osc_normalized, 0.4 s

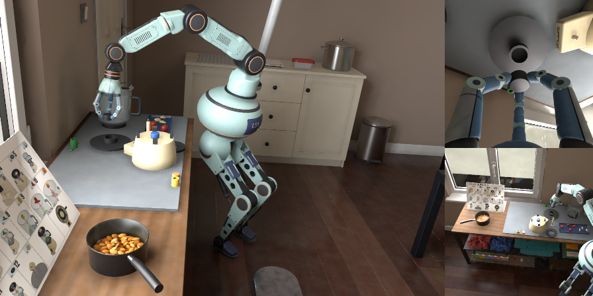R -305 -633 141, 1 -18 -98, 68 -72 14, 31, tips 0 -23 146, 21 12 145, -20 12 145. Base. Camera 931 -1665 694, -50 77 -39, 82 57 9

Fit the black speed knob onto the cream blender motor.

[0.531, 0.065, 0.121, -0.007, -0.002, 0.405, 0.78, 0.000, 0.000, 0.000, 0.000, 0.000, 0.000, 0.000, 0.000, 0.000, 0.000, 0.000, 0.000]
